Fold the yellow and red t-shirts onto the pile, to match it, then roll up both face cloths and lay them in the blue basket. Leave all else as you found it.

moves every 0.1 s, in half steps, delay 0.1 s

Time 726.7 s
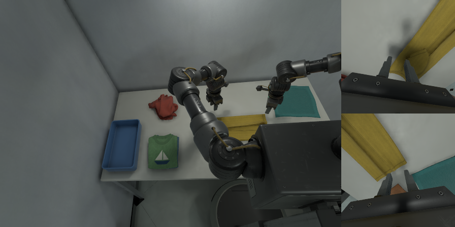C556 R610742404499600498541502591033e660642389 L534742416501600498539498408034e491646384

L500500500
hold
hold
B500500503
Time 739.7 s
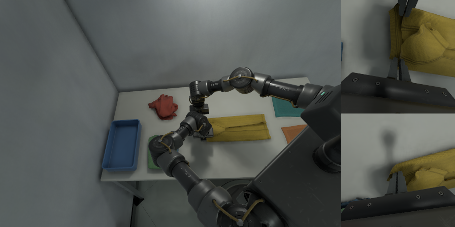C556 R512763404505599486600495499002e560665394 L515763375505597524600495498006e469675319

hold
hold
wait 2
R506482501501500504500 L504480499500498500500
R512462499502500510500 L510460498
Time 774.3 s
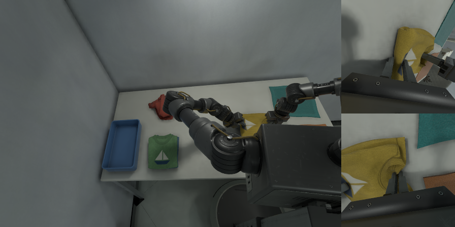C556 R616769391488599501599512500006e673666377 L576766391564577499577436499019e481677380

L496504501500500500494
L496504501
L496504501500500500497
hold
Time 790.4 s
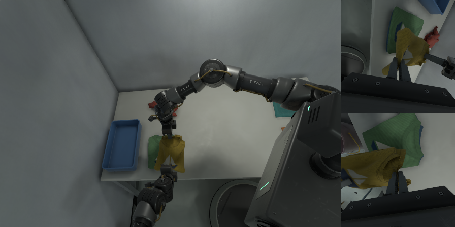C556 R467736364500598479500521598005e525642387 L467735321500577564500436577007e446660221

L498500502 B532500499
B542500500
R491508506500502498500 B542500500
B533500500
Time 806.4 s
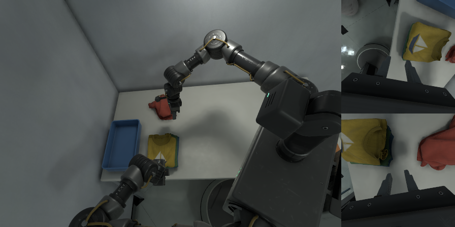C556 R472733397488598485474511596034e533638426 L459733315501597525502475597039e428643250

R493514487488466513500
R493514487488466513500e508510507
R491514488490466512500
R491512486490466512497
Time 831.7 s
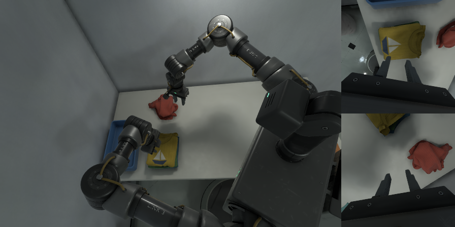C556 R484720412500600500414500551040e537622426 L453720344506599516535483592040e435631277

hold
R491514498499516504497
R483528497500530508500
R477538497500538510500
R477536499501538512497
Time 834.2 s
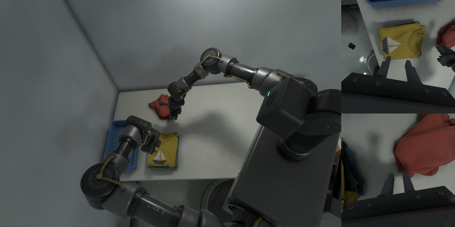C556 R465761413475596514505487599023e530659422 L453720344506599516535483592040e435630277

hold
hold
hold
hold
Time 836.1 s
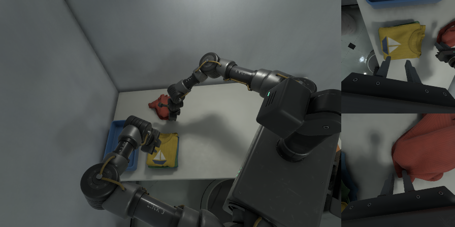C556 R464766415474596514505487599023e529663420 L453720344506599516535483592040e435630277

R500510500
R500510500
R500512500
R500510500
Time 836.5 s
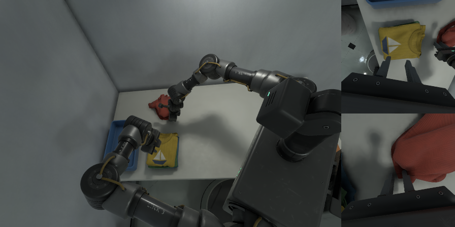C556 R464768415474596514505487599023e529664420 L453720344506599516535483592040e435630277

R500510498
R500500500
hold
hold
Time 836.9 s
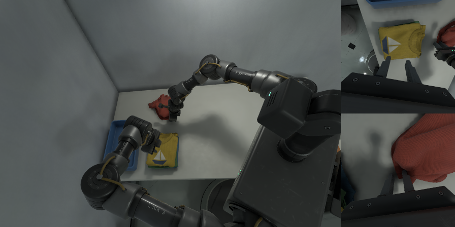C556 R464768415474596514505487599023e529665419 L453720344506599516535483592040e435630277

hold
hold
hold
hold
hold
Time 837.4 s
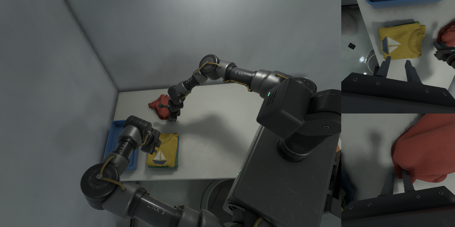C556 R464768415474596514505487599023e529665419 L453720344506599516535483592040e435630277

R500502498
hold
R500506498
R500506500500500500495
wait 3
R500506502500500500497
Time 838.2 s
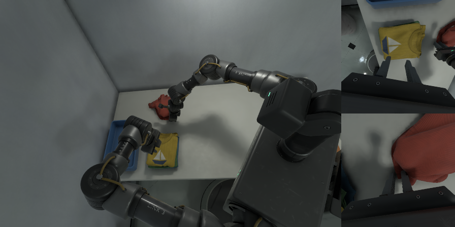C556 R464769415474596514505487599018e529665419 L453720344506599516535483592040e435630277

R501506504
R501504504502500500496
R501504506
R499506506
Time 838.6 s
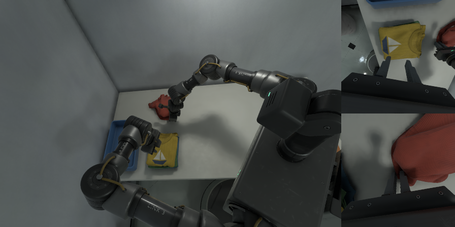C556 R464769415474596514505487599011e529665419 L453720344506599516535483592040e435630277

R499506506500500500497
hold
R499504506
hold
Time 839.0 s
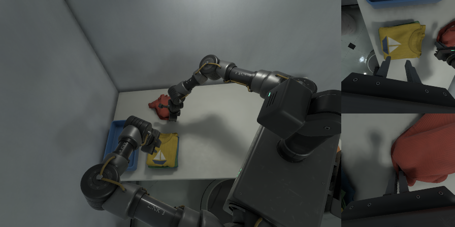C556 R464769415474596514505487599007e529665419 L453719344506599516535483592040e435630277

R499506506502500500497
hold
R501506504500500500505
R501506504500500500495
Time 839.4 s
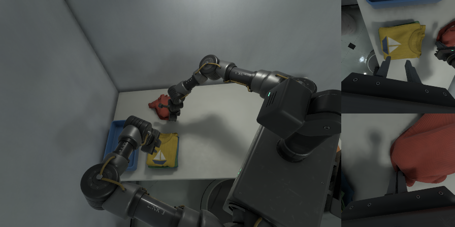C556 R464769416475596514505487599002e529665419 L453719344506599516535483592040e435630277

hold
hold
R501504504
hold
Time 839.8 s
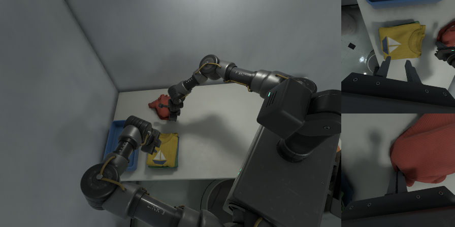C556 R464769416474596514505487599002e529665419 L453720344506599516535483592040e435630277

R501506504
R500506502
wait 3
R513494493
R528482486
R537470480
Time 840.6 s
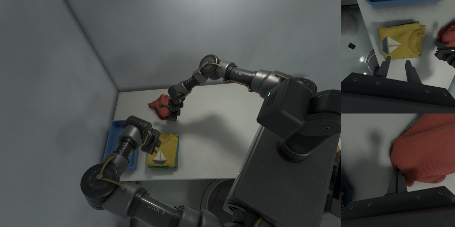C556 R464769416475596514505486599002e529665420 L453720344506599516535483592040e435630277

R541466479
R542464475
R544466474500502498500
R546466474
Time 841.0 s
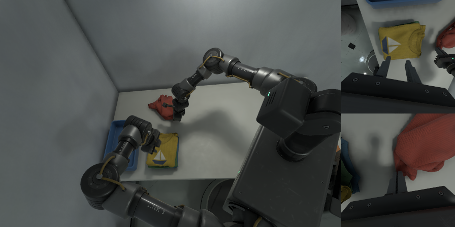C556 R472762411474596514505486599002e534660425 L453720344506599516535483592040e435630277

R550466473
R553466472
R553464472
R557464470
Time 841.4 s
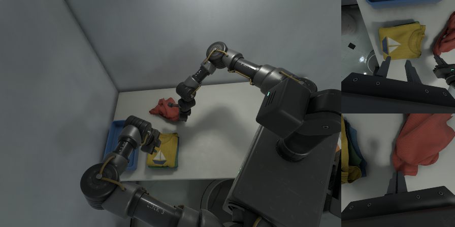C556 R482756406475596515506486599002e539655430 L452720344506599516535483592040e435630277

R559464469e518472517
R561464469e512470510
R559466471
R541478479
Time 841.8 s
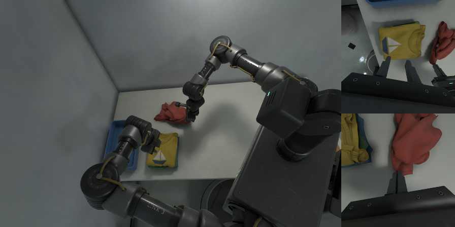C556 R493748400475596514506487599002e542650433 L453720344506599516535483592040e435630277

hold
hold
R498500500
hold
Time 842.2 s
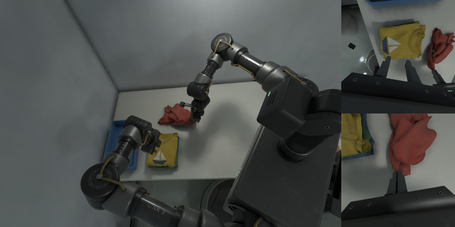C556 R498746398475596514506487599002e543648433 L453720344506599516535483592040e435630277

hold
hold
hold
hold
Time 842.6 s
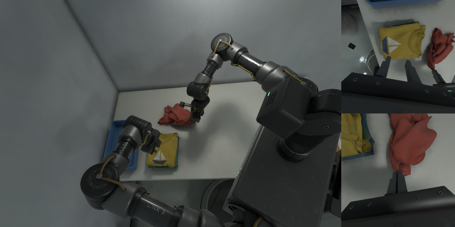C556 R498746398475596514506487599002e543648433 L453720344506599516535483592040e435630277

hold
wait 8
R500466508495498507500
R498432519490496512500
R499410525487496517500
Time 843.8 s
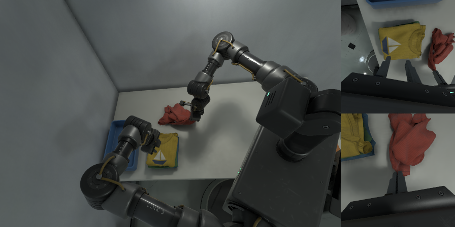C556 R498742399472595513505488599002e544647434 L452720344506599516535483592040e435630277

R501412522487496515500
R500412520487496515500
R498412519487496515500e581456524
R499412516487496515500
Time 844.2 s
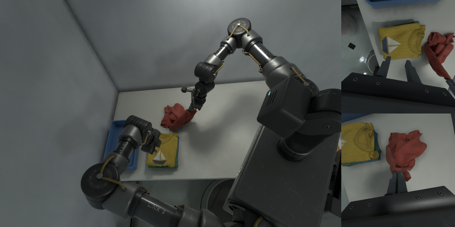C556 R498724403462593503503498600002e561638442 L453720344506599516535483592040e435630277

R501414514487496515500
R502412512487496517500
R504414509489496517500
R506414507491496516500
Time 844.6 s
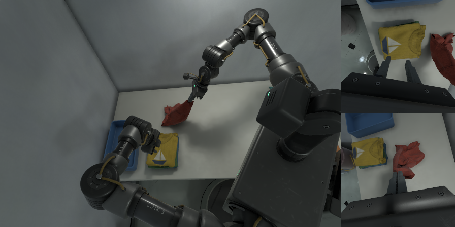C556 R498707406452588495500506600002e577631445 L453720344506599516535483592040e435630277

R508412507495498515500
R511410506497500517500e563470497
R515414505497500517500
R520412506497500517500
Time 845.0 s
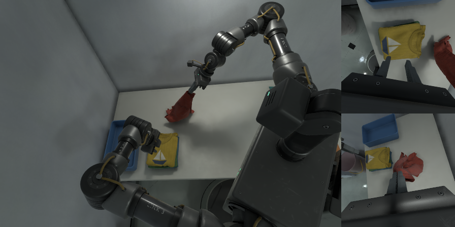C556 R500690407443582491498509600002e590627446 L452720344506599516535483592040e435630277

R524414505495500515500
R526414505497500515500
R525414503497500517500
R525418501497500517500
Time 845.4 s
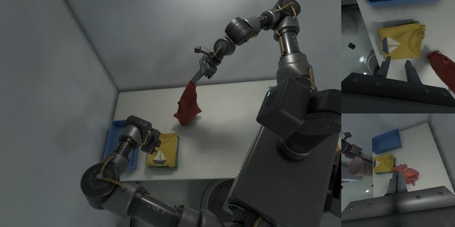C556 R505672409434575490497511599002e603624444 L453720344506599516535483592040e435630277

R525420501497500515500
R523422501497500513500e547492488
R522422499498498511500
R522424497498498509500
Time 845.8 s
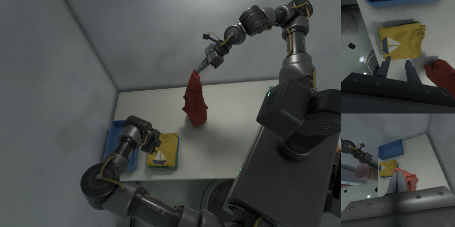C556 R510656409427567489496513599002e613623442 L453720344506599516535483592040e435630277

R524426497498500509500
R524428499498500509500
R524430499500500508500
R525430501500500508500
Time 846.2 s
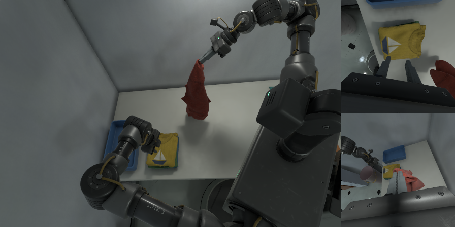C556 R514642409423563487495513599002e619622440 L453720344506599516535483592040e435630277

R524430499498500509500
R524432499498500509500
R524438499499500506500
R516462499499500504500
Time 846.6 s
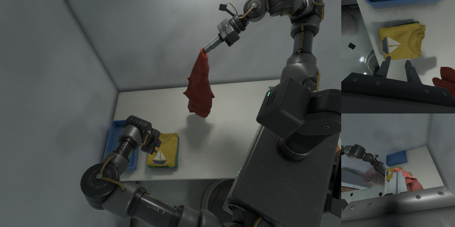C556 R519628409420558487494514599002e623620439 L453720344506599516535483592040e435630277

R506482499
hold
hold
hold
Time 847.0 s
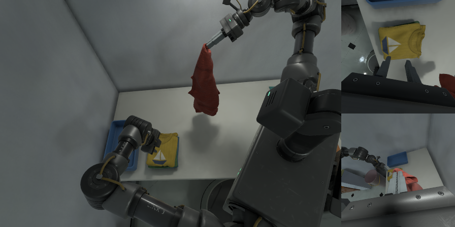C556 R521625409419557487494514599002e624620438 L453720344506599516535483592040e435630277

hold
hold
R502500498
hold
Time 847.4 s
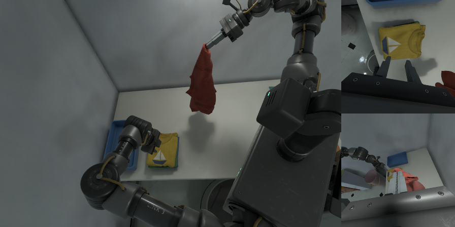C556 R521625409419557487494514599002e624620438 L453720344506599516535483592040e435630277

hold
R500500500
hold
hold
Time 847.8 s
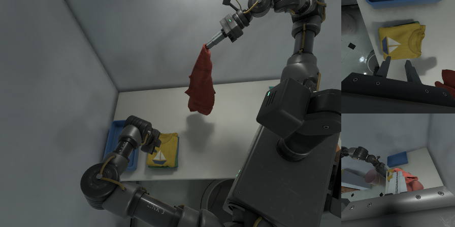C556 R521625408419557487494514599002e624620438 L453720344506599516535483592040e435630277

hold
hold
hold
hold
